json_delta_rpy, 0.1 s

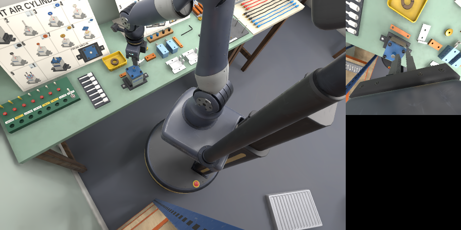R 420 -30 921, 0 0 -100, 38 -93 0, 17. Base. Camera 75 399 1608, 10 -40 -91, -85 -51 13

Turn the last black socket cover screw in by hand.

{"arm": {"position": {"x": -0.5, "y": -0.3, "z": -8.5}}}
